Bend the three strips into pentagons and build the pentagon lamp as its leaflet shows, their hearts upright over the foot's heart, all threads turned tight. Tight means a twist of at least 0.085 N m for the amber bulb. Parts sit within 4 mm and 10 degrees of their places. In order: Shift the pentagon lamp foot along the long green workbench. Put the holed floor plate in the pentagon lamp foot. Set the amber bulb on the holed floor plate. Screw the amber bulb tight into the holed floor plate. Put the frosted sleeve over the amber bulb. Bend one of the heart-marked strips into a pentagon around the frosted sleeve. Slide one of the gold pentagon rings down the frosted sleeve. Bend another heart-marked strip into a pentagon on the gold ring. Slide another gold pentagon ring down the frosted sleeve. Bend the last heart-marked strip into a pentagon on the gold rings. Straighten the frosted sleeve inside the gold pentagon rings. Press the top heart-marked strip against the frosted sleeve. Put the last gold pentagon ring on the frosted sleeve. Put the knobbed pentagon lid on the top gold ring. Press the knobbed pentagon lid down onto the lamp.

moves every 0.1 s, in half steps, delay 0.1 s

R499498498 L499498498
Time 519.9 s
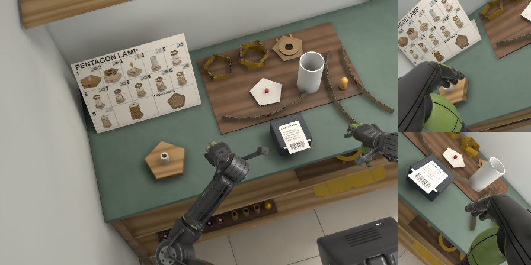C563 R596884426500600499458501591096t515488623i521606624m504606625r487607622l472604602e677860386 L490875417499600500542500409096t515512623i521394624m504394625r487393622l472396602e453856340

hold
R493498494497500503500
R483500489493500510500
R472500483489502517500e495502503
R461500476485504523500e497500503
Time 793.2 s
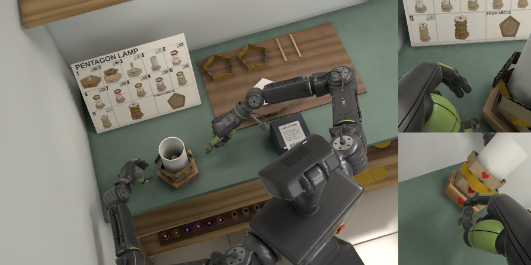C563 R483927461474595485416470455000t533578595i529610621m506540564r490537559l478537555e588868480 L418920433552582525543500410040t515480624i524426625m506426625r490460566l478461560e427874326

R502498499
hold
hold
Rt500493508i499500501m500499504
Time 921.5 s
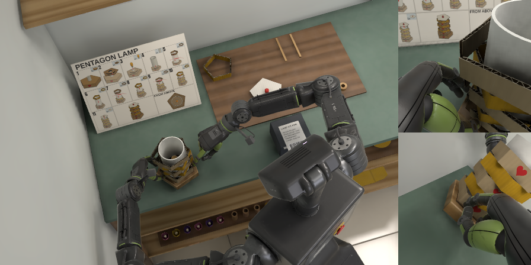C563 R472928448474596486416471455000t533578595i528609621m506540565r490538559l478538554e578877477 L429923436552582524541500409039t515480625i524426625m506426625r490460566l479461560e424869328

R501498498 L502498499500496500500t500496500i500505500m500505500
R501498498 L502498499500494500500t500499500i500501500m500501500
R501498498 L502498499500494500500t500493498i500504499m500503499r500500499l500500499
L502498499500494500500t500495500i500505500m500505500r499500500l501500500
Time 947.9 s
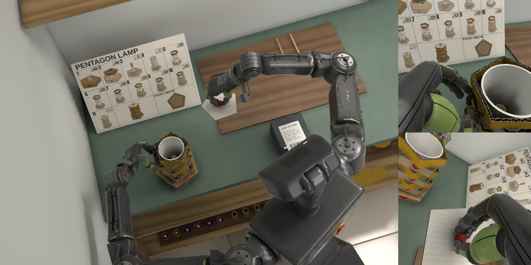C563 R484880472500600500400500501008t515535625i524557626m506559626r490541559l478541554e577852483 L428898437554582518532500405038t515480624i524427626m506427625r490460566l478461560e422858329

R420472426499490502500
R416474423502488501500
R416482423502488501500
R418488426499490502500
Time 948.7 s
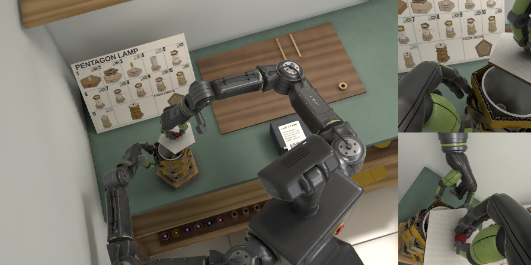C563 R447877440500600500401500485008t515535625i524557626m506559626r490542558l478541553e539848473 L428898437554582518532500405038t515480624i524427626m506427625r490460566l478461560e422858329

R489522486m500493497r500501498 Le499494502
R501506498i499495498l500501499
Rt500509497i499496498
Rt500508498m499494498l501500500
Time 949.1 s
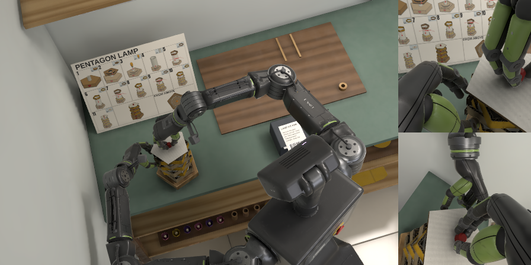C563 R445881438499600501401500484008t514535625i524557625m507559626r490543556l478542551e538849472 L428898437554582518532500405038t515480624i524427626m506427625r490460566l478461560e422857329

Ri500497499r500499501l501499501
Rr500499502
R506498500m500495498
R508498502
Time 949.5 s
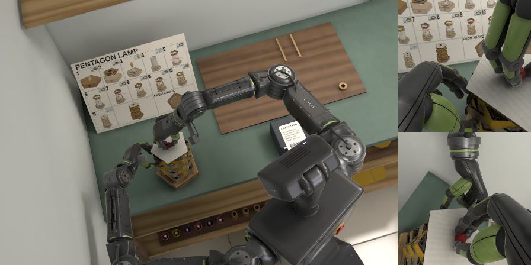C563 R445881438499600501401499484008t514535625i524557625m506559627r490542558l478541552e538849472 L428898437554582518532500405038t515480624i524427626m506427625r490460566l478461560e422857329

hold
hold
hold
R502498499502498499500
R504498499506496500500
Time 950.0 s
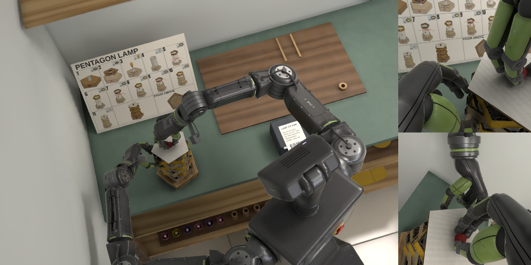C563 R445881438500600501401500483008t514535625i524557625m506559627r490542558l478541552e538849472 L428898437554582518532500405038t515480624i524427626m506427625r490460566l478461560e422857329

R504500499508496502500
R504504499506498502500
R504506501
R504506499
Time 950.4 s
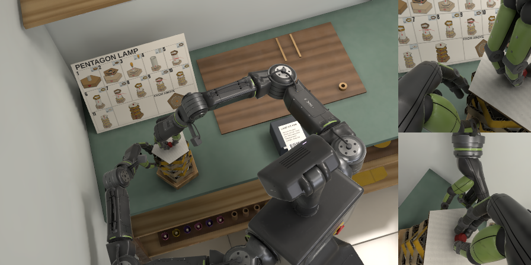C563 R446882438499600505402500481008t514535625i524557625m506559627r490542558l478541552e538849472 L428898437554582518532500405038t515480624i524427626m506427625r490460566l478461560e422857329

R502508499
R502508501
R504508501
R504506501
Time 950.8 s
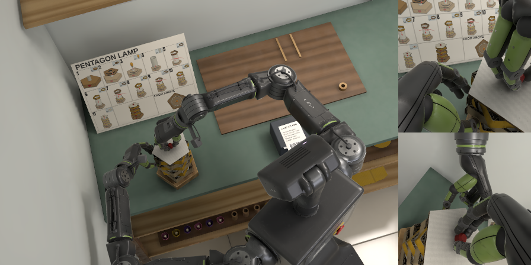C563 R446884438499600505402500481008t514535625i524557625m506559627r490542558l478541552e538850472 L428898437554582518532500405038t515480624i524427626m506427625r490460566l478461560e422857329

R502504499
hold
R504498501
Rt500509497i499497499m500494497
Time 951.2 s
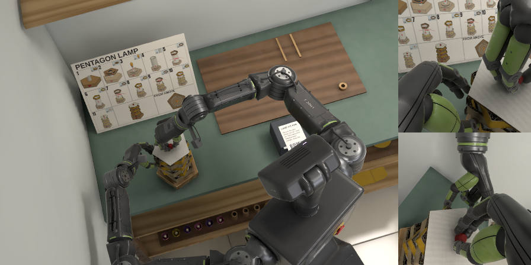C563 R446884438499600505402500481008t514535625i524557625m506559626r490542558l478541552e538850472 L428898437554582518532500405038t515480624i524427626m506427625r490460566l478461560e422857329

Rr500500499
R502498499
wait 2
Rt500507498i499498499m500496498
Rt500502500i500499500m500499500
Rt500499500i500501500m500501500
Rt500497500i500503500m500503500
Rt500497500i500503500
Ri500503500m500502500
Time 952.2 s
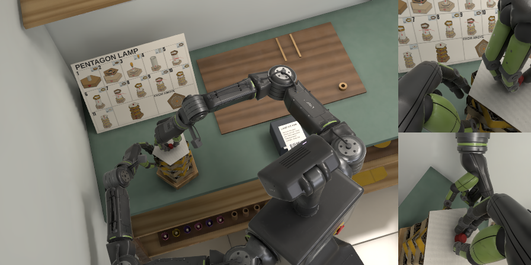C563 R446884438499600505402500481012t514533625i524559625m506561626r490542557l478541552e538850472 L428898437554582518532500405038t515480624i524427626m506427625r490460566l478461560e422857329

Rt500499500r500500502l500500501
Rm500500499r500499504l500499504
R504494501t500495499i500506500m500505499l500499503
R504478501t501488499i500513500m500512499
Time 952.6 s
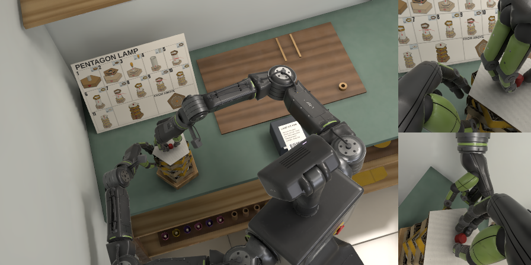C563 R446884438499600505402500481015t514531625i524561625m506562626r490541560l478540554e538850472 L428898437554582518532500405038t515480624i524427626m506427625r490460566l478461560e422857329

R504464501r500500502l500500502
R502458499r500500502
R502460499t500497500
R502476499r500500502l501500502
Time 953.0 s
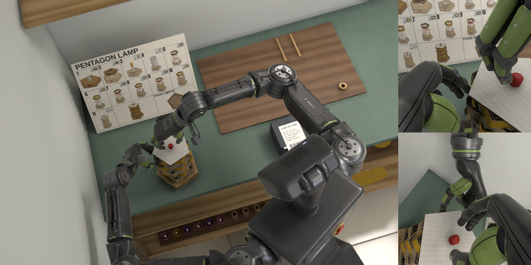C563 R446877438499600505402500481039t515520624i524574625m506574625r490541563l478540557e537846472 L428898437554582518532500405038t515480624i524427626m506427625r490460566l478461560e422857329

Rr500500502
Rr500500502
Rl500500501
Ri500501500
Rt518504501i501514500m500506502r500500502
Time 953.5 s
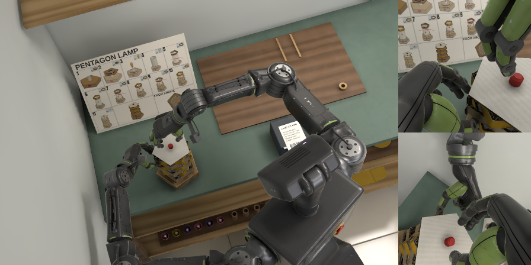C563 R446876438499600505402500481040t515519624i524574625m506574625r490541565l478540559e537846472 L428898437554582518532500405038t515480624i524427626m506427625r490460566l478461560e422857329

Rt542528492i502536495m500527503r500499518l501497506
Rt552550476i502554483m499549497r496526549l496509532
Rt535565460i501549478m498561483r492578547l487546544
Rt503561456i501534478m498546480r492598517l477578523
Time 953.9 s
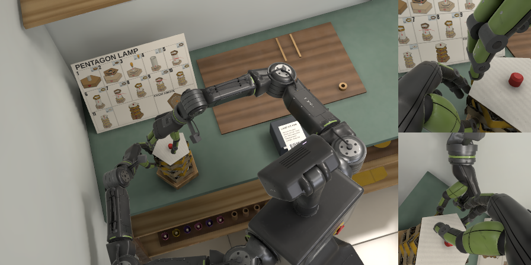C563 R446876438499600505402500481046t571563604i526626612m506622624r486564615l476548591e537846472 L428898437554582518532500405038t515480624i524427626m506427625r490460566l478461560e422857329

Rt487540471m499525485r497575489l483573496
Rt488518487i500505495r500531483l491535487
Rt494502500i500497503m500491506r501504496l501509493
Rt495492511i502489510m500446518r502470515l502491506
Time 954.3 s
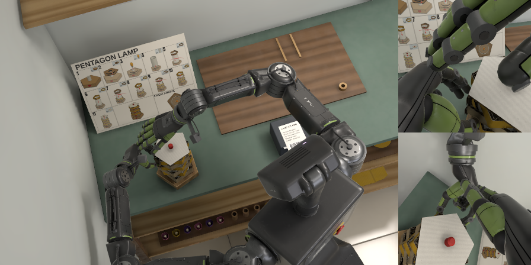C563 R446876438499600505402500481026t559602576i527640601m505645610r483638604l458616592e537846472 L428898437554582518532500405038t515480624i524427626m506427625r490460566l478461560e422857329

Rt488485516i503481515m500403493r505417505l510455513
Rt478480515i502479515m501409452r507404464l517424489
Rt479484511i501484510m504448439r505434439l516433460
Rt485493503i500489506m503488462l513467453
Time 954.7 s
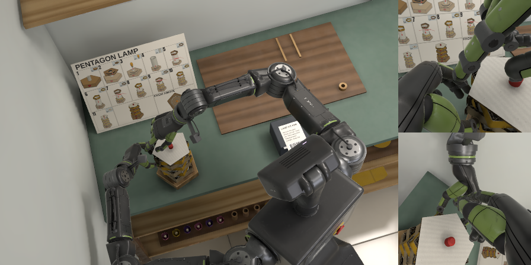C563 R446876438499600505402500481000t538582594i529618618m507540578r490537580l473542585e537846472 L428898437554582518532500405038t515480624i524427626m506427625r490460566l478461560e422857329

Rt495496500i499492504m499499490l506495473
Rm499500496r500501495l501500493
R511496493499498502500l500500497
R541492468499496504500i500499500l500500498
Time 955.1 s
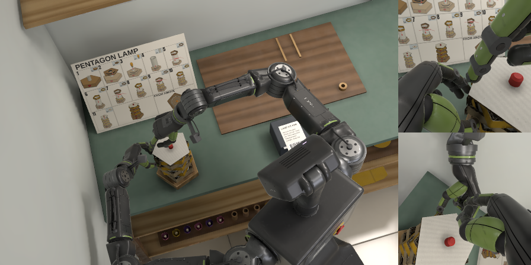C563 R446875438499600505402500481000t533579594i528611622m505540565r490538559l478537557e538846472 L428898437554582518532500405038t515480624i524427626m506427625r490460566l478461560e422857329

R571486444498492508500
R588476436497490510500l501501498
R590468443496492507500e544492521
R591460452496492507500l500501499e548480520
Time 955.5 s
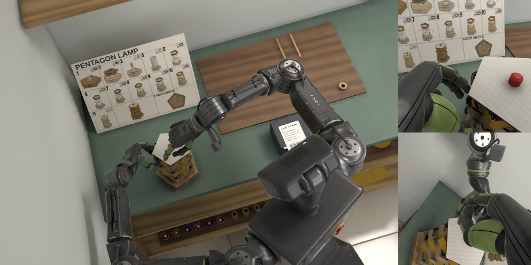C563 R463871425492600503403493475000t533579594i529610621m505540564r490538559l478537555e547846477 L428898437554582518532500405038t515480624i524427626m506427625r490460566l478461560e422857329

R592454463496490507500e553480520
R597450476496490507500e563486521
R592454498496492507500
R581482530494490505500
